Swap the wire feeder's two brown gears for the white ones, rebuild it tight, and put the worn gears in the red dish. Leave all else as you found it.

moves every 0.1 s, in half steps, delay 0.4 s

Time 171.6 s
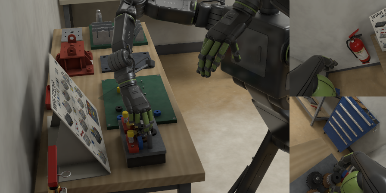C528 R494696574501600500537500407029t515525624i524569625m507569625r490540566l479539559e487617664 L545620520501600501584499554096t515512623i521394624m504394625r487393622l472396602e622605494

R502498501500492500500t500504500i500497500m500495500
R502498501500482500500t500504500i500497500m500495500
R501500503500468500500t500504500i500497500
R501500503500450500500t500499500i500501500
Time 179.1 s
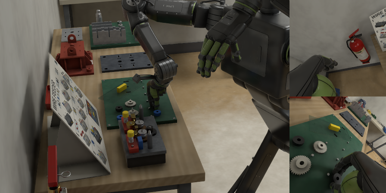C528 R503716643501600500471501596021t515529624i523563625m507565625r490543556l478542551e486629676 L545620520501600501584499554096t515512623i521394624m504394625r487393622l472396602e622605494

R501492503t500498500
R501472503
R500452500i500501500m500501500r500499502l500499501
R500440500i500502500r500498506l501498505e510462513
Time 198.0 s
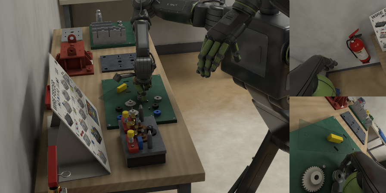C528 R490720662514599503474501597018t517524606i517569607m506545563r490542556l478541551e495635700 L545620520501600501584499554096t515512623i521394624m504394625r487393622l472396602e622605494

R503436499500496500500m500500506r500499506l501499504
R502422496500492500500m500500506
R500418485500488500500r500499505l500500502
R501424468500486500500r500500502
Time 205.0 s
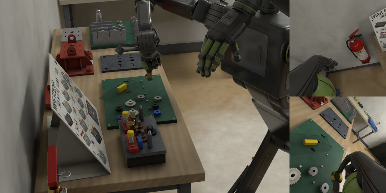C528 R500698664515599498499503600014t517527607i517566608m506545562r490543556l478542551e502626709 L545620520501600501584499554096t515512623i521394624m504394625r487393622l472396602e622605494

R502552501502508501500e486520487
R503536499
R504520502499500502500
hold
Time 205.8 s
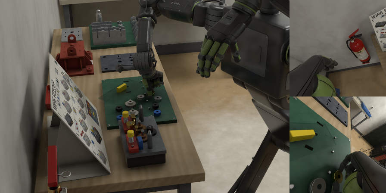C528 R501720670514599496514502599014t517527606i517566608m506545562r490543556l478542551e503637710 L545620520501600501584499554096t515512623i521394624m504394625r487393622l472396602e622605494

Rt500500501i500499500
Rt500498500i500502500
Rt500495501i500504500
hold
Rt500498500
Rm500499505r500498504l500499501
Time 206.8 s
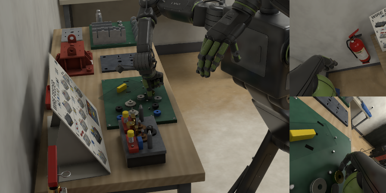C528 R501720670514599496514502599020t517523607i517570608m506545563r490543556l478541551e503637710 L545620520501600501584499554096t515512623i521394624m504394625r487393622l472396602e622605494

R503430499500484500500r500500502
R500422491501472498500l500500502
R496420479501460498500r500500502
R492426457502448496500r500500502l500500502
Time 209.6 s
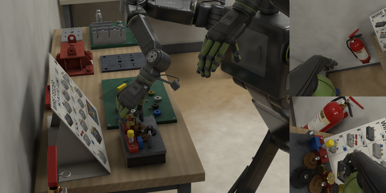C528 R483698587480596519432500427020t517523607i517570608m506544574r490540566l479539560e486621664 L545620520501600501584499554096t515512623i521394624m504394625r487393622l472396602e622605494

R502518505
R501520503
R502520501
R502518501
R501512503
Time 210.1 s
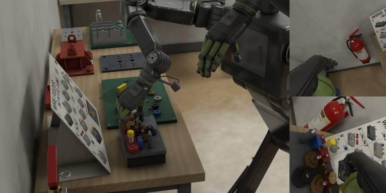C528 R483700587480596519432500427020t517523607i517570608m506544574r490540566l479539560e485623664 L545620520501600501584499554096t515512623i521394624m504394625r487393622l472396602e622605494

R501506503
hold
hold
hold
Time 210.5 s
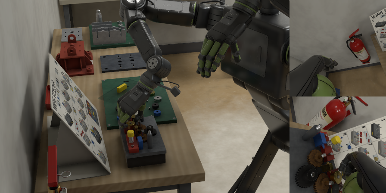C528 R483704587480596519432500427020t517523607i517570608m506544574r490540566l479539560e485625663 L545620520501600501584499554096t515512623i521394624m504394625r487393622l472396602e622605494

hold
R502500501r499501501
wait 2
R501498503
hold
Rt500505500i500495500
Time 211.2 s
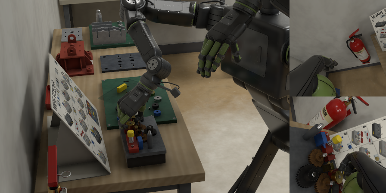C528 R483705587480596519432500427020t517523607i517570608m506544574r490540566l479539560e485626662 L545620520501600501584499554096t515512623i521394624m504394625r487393622l472396602e622605494

hold
Ri500495500
Rt500498499i500499499
Rt500501499i501497499m500500499r500500499l500500499
Rt500504498i501495497m500500497r500500497l500500497
R501496503499500497500t500506498i501494498l501500497
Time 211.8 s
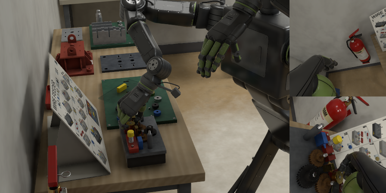C528 R483705587480596519432500427015t517526607i517567608m506544574r490541566l479539560e485626662 L545620520501600501584499554096t515512623i521394624m504394625r487393622l472396602e622605494

R501484503m500500497r500500497l501501497
R501468503m500500497r500500497l501501497
R502448501500504500500t500502500i500496499m500500497
R502436501500508500500m500500497r500500497l500500498
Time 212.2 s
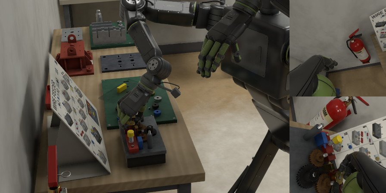C528 R483705587480596519432500427014t517526606i518566607m506544572r490541564l478539558e485626663 L545620520501600501584499554096t515512623i521394624m504394625r487393622l472396602e622605494

R502438501500512500500t500502499i501495498m500500497l500501498
R500448504500516500500t500503499m500500497r500501497
R497462516500516500500t500504498i501494497m500500497l500501498e507476505
R494474534500518500500t500505498i501493497r500501498e506482520
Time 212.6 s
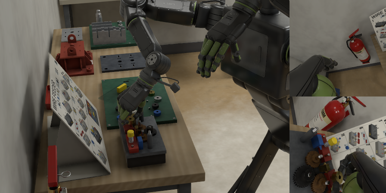C528 R483697587481596519431501428014t517527606i517566608m506544568r490540561l479540555e486620664 L545620520501600501584499554096t515512623i521394624m504394625r487393622l472396602e622605494

R491486557500524500500m500501498r500501498l500501498e506492537
R485490574500530500500
R480494596500542500500r500501499
R478496612501552498500r500501499
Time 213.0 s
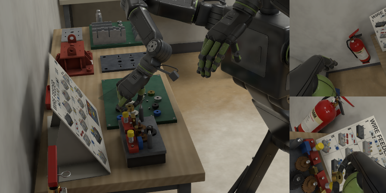C528 R482688589483596521423500436014t517527606i517566608m506544565r490541558l478541552e487615666 L545620520501600501584499554096t515512623i521394624m504394625r487393622l472396602e622605494

R475498622501562498500
R474500626502568501500
R472502630502572501500e524516571
R472504630501572498500e529518569
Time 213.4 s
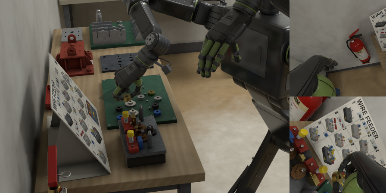C528 R479686607489596524409500458014t517527606i517566608m506545563r490542556l478542551e490617680 L545620520501600501584499554096t515512623i521394624m504394625r487393622l472396602e622605494

R473506632501574498500e533524571
R473508632503576499500e533528564
R473512632503576499500e535532561
R474516630503574499500e535534554
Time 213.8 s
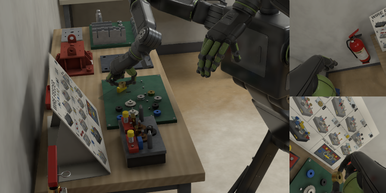C528 R473687633503597526400501507014t517527606i517566608m506545563r490543556l478542551e495621696 L545620520501600501584499554096t515512623i521394624m504394625r487393622l472396602e622605494

R474522630503572499500e536530548
R476526627502568501500e532528538
R479532615502560501500
R480538602502552501500
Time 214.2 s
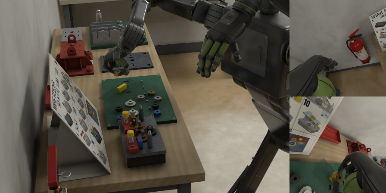C528 R467689661518596520419502559014t517527606i517566608m506545563r490543556l478542551e503628710 L545620520501600501584499554096t515512623i521394624m504394625r487393622l472396602e622605494

R484546582502542501500
R488552562502536501500
R493558541502530501500
R497562523502526501500
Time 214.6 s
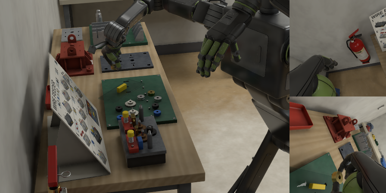C528 R462696686526596510455503589014t517527606i517566608m506545563r490543556l478542551e509633717 L545620520501600501584499554096t515512623i521394624m504394625r487393622l472396602e622605494

R500560509502518501500e479512482
R502556501501512503500e483516484
R503542499499506502500
R503524499
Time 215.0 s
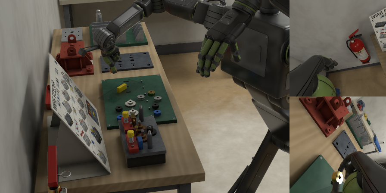C528 R459708698528596503480502598014t517527606i517566608m506545563r490543556l478542551e507635715 L545620520501600501584499554096t515512623i521394624m504394625r487393622l472396602e622605494

R503508499
R503502499
R503502499500500500500
hold
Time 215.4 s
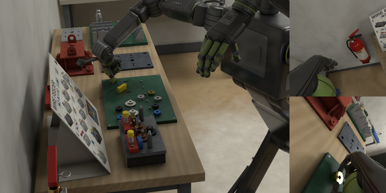C528 R459720698529596501488502599014t517527606i517566608m506545563r490543556l478542551e504637712 L545620520501600501584499554096t515512623i521394624m504394625r487393622l472396602e622605494

Rt500504499i501494498
Rt500501500i500498500
Rt500499500i500501500
Rt500496501i500503500
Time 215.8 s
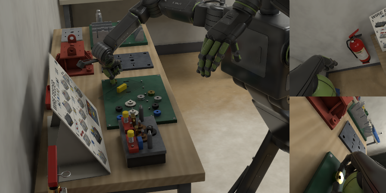C528 R459720698528596502488502599014t517527606i517566608m506545563r490543556l478542551e504637712 L545620520501600501584499554096t515512623i521394624m504394625r487393622l472396602e622605494

Rt500496500i500503500
hold
hold
Ri499502500
R502494501
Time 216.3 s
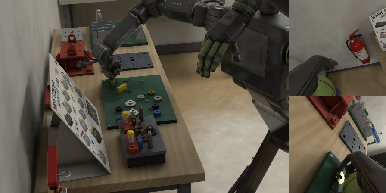C528 R459721698528596501488502599018t517524607i517569608m506545563r490543556l478542551e504637712 L545620520501600501584499554096t515512623i521394624m504394625r487393622l472396602e622605494

R502478501
R503458499m500499504r500498502l500499501
R503438499m500499507r500498506l501498505
R503426497m500498507r500500505l500499504
R506428487m500500506r500499503l501498504
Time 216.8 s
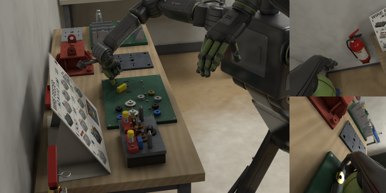C528 R459720698528596501488502599020t517523606i517571608m506545563r490543556l478542551e505637712 L545620520501600501584499554096t515512623i521394624m504394625r487393622l472396602e622605494

R509434474499500502500m500500504r500500502l501499504
R516440453r500500502l501499504
R521446431501502503500m500500502r500500502
R526452409501502503500r500500502e472470468
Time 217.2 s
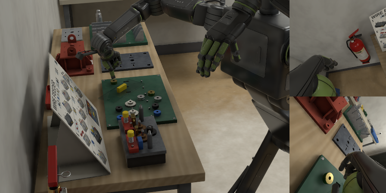C528 R459707698528596501488502599020t517523606i517571608m506543570r490541561l478540555e508636716 L545620520501600501584499554096t515512623i521394624m504394625r487393622l472396602e622605494

R531458393r500500502l500500501e462460453
R534464382499500502500r500500502e456456440
R536472376498502504500e455458428
R537478374498502504500
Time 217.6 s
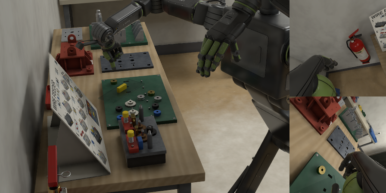C528 R463695686526597501488502599020t517523606i517571608m506544574r490541564l479539559e505632713 L545620520501600501584499554096t515512623i521394624m504394625r487393622l472396602e622605494

R538482373498502504500
R538486373e462458396
R538490373498502504500e469456386
R537490370e475466380
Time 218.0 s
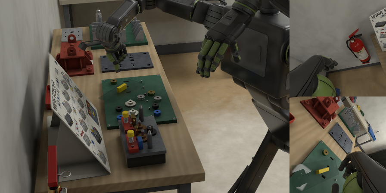C528 R470688662524597501489501599020t517523606i517571608m506544574r490541566l479539560e495623698 L545620520501600501584499554096t515512623i521394624m504394625r487393622l472396602e622605494

R538494373498502504500e486470376
R536496372e495476376
R535496374497500503500
R536500372497500503500
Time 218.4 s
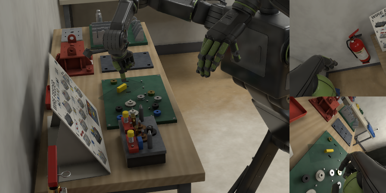C528 R477686635521598502490501599020t517523606i517571608m506544574r490541566l479539560e489616675 L545620520501600501584499554096t515512623i521394624m504394625r487393622l472396602e622605494

R536502376498502504500e521500376
R535506380498502504500e534496377
R532510392e536508391
R527518407497500503500
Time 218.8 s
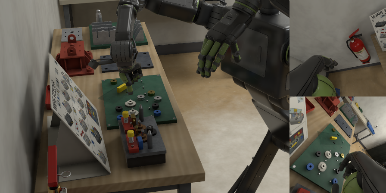C528 R485685607519598501490501600020t517523606i517571608m506544574r490541566l479539560e489613648 L545620520501600501584499554096t515512623i521394624m504394625r487393622l472396602e622605494

R520526428
R512534457
R504540480
R501540494499500502500
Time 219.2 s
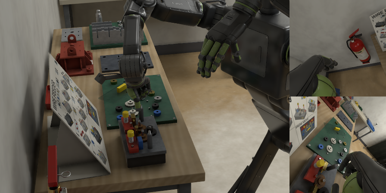C528 R492687582517599501491500600020t517523606i517571608m506544574r490541566l479539560e496615624 L545620519501600501584499554096t515512623i521394624m504394625r487393622l472396602e622605494

R502536501499500502500
R500520504e496520498
R500506504e497512503
hold
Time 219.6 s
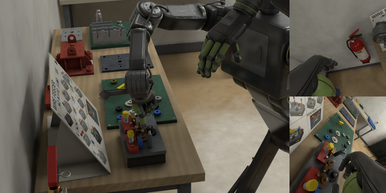C528 R494695573516599500492501600020t517523606i517571608m506544574r490541566l479539560e498622617 L545620520501600501584499554096t515512623i521394624m504394625r487393622l472396602e622605494

hold
hold
hold
Rt500502499i501498499
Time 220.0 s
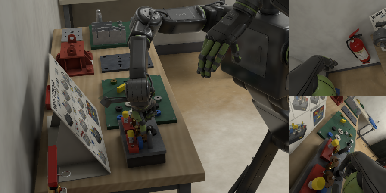C528 R494699573515599500492501600020t517523606i517571608m506544574r490541566l479539560e498624617 L545620520501600501584499554096t515512623i521394624m504394625r487393622l472396602e622605494

Rt500509498i501491497m500500498r500500498l500500498
Rt500504499i501496499m500500499r500499500l500500499
Rt501510497i502491497m500500497r500500498l500501498
Rt500497502i499503502m500500501r500500501l500500501
Rt500496502r500500501
hold
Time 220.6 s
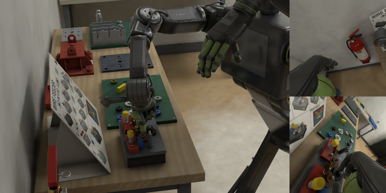C528 R494699573515599500492501600012t517528605i518566606m506544573r490541565l479539559e498624617 L545620520501600501584499554096t515512623i521394624m504394625r487393622l472396602e622605494

hold
hold
R501510503
R501522503501500503500
